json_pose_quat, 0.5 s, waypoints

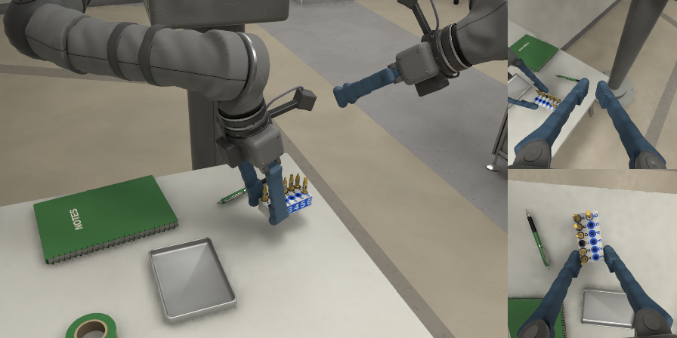R 603 -45 67, -7 25 -97, 95 32 1, 39. L 523 109 200, -61 -52 -60, -56 82 -14, 13. Camera 1191 -240 552, -79 23 -56, 27 96 2
{"right": {"position": [0.603, -0.045, 0.067], "rotation": [0.103, -0.576, -0.807, -0.079], "gripper": 0.039}, "left": {"position": [0.523, 0.109, 0.200], "rotation": [0.404, 0.233, -0.864, 0.190], "gripper": 0.013}}

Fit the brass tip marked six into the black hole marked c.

{"right": {"position": [0.539, -0.046, 0.108], "rotation": [0.106, -0.603, -0.787, -0.080], "gripper": 0.030}, "left": {"position": [0.545, 0.053, 0.147], "rotation": [0.537, 0.332, -0.732, 0.255]}}
